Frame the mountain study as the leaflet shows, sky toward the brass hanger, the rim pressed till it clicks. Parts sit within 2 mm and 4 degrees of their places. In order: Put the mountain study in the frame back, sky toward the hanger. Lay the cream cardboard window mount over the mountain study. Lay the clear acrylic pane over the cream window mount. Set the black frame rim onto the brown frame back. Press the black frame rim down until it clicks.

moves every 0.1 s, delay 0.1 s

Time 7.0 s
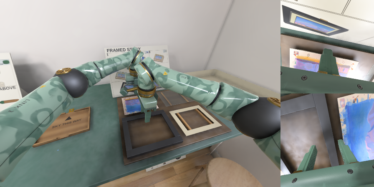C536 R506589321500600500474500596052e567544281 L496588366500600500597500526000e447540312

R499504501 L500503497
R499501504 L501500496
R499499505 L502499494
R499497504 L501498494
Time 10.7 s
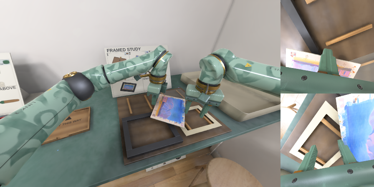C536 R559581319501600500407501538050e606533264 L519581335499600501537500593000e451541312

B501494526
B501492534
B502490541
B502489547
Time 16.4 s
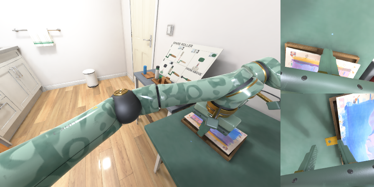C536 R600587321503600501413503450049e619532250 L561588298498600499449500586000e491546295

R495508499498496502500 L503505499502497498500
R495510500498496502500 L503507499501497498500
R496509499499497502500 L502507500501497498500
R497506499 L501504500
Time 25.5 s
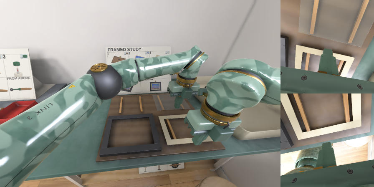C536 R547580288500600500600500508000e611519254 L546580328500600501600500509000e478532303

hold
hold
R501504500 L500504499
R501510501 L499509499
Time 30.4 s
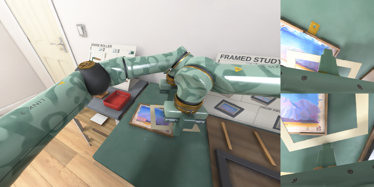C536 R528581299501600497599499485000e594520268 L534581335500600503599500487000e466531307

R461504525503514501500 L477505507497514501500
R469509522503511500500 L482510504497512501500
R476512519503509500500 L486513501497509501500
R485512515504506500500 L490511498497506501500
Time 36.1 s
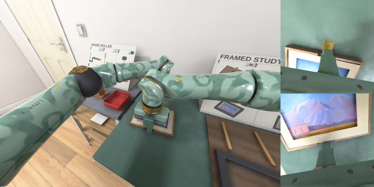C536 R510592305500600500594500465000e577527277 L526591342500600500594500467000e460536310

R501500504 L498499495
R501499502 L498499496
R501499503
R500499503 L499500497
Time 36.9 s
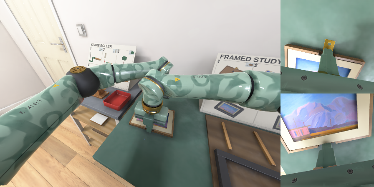C536 R510592306499600499594500466000e577527277 L525591342500600501594500467000e458536310

R499482496 L501481502
R499473497 L501473501
R499473499 L500473499
R500480499 L500480499
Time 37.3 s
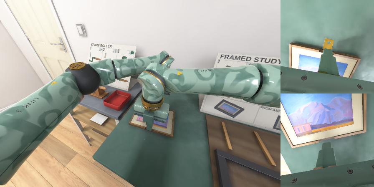C536 R510584306500600500594500465000e577522276 L525583342500600500594500467000e460531309

R500489500 L500489500
hold
hold
hold
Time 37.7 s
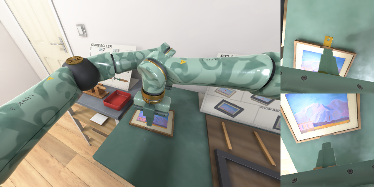C536 R510580306500600500594500465000e577520275 L525579342500600500594500467000e460529309

R499499495 L499499495
R498499490 L497499489
R496499482e503502500 L495499482
R494500478500500499500e501501500 L494499478
R495500480e500501500 L495499481e487504503
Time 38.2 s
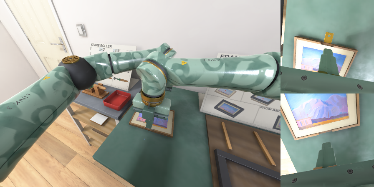C536 R509580300500600500594500465000e577520275 L524579337500600501594500467000e455529310

R496499486 L497499486e492504502
R498500493500500500500 L498500493
hold
R500499499 L500499499
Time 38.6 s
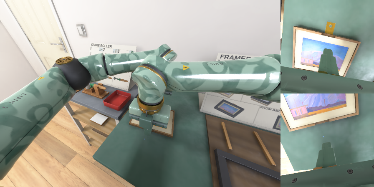C536 R507580296500600500594500466000e577520275 L522579333500600500594500467000e453530310

hold
hold
B501498495
B503495485
B506490474
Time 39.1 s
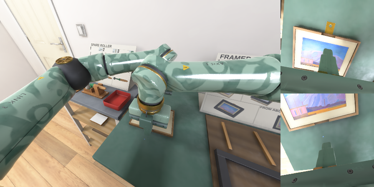C536 R508580296501600500594499466000e579520274 L523579333500600500594500467000e455530311

B508486463
B510482453
B512479445
B513476438
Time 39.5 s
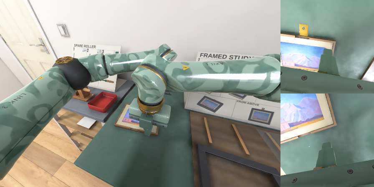C536 R507580296501600500594499466000e581520274 L523579333500600500594500467000e458530312

B514474431
B515472427
B515471425
B515471424
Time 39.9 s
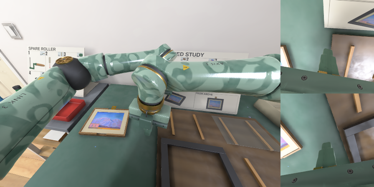C536 R507580296500600500594500466000e582520273 L523579332500600500594500467000e458530312

B515472425
B515473428
B514474433
B513476440
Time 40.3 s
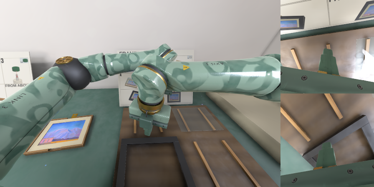C536 R507580296500600500594500466000e581520273 L523579332500600500594500467000e458530311

B511480447
B509484456
B507487466
B505491477
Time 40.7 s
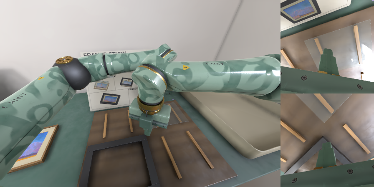C536 R507580296500600500594500466000e579520274 L522579333499600500594501467000e455530311

B503496488
hold
hold
hold
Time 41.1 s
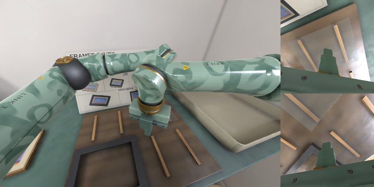C536 R507580296500600500594500466000e578520275 L523579333500600500594500467000e453530310

hold
hold
R505499503500494500500 L497500505500494500500
R513499507500486500500 L494500512500486500500
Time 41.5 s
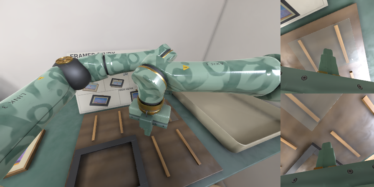C536 R507580296500600500594500466000e578520275 L522579333500600500595500468000e453530310

R524499514500476500500 L490501521500476500500
R530500520500469500500 L486501526500470500500
R530501523500469500500 L486501524501470500500
R526502521500474500500 L488501518501474500500
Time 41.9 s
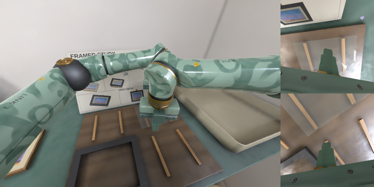C536 R518580303500600500600500502000e585519272 L518580342500600500600500503000e452531311

R518502514500481499500 L492501511501481500500
R511501509501488499500 L495500506500489500500
L497499503500495500500
R501500501
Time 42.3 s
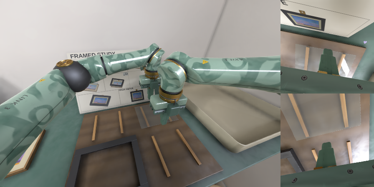C536 R525581309501600500597500526000e587519271 L515580346500600500596500526000e452532311

R500500500500500500500
hold
hold
hold
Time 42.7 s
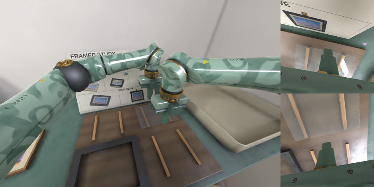C536 R525581309500600500597500526000e587519271 L515580347499600500596501527000e452532311

hold
R500499499 L501499499
hold
hold
R500499499 L500499499
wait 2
R500504500 L500504500
R500509501 L501510500
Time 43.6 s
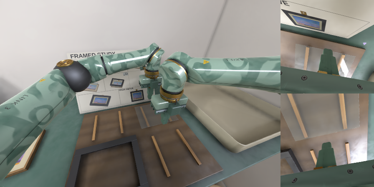C536 R525581309500600500597500526000e587520271 L515580346499600500596500527000e452532311

R500515501 L501515501
R500517501 L501517501500501500500
R500516500 L500516500
R500512500 L500512499
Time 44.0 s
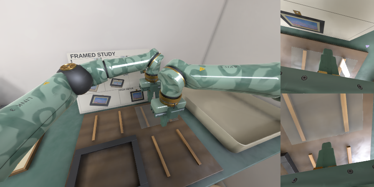C536 R525588309501600500597500526000e587523272 L516587347499600500597501526000e452536311

R499507500 L500507498
R499502502 L500502497
R499500504 L501500495
R498499504 L502499494
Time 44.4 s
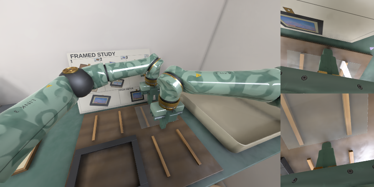C536 R525591310501600500597499526000e587525273 L516590346499600500597500526000e452537312

R498498503 L502498495
R499495504 L502495494
R499486504 L502486494
R499477504 L502479494
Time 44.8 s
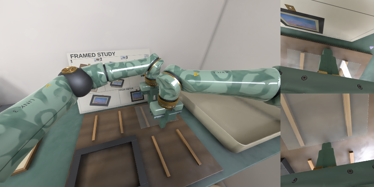C536 R525590310501600498596500526000e586523273 L516588346499600501596500526000e452536312

R499476504 L502478494
R500482503502500501500 L502483493
R500490504 L502490494498500499500
hold
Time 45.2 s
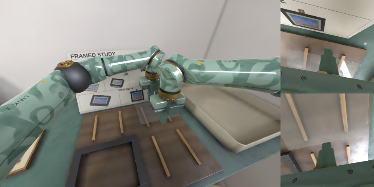C536 R525582310500600498597500526000e586520272 L516581346499600502596500526000e452532311

R499497504
hold
R499498503 L502499493
R498498499 L501499489
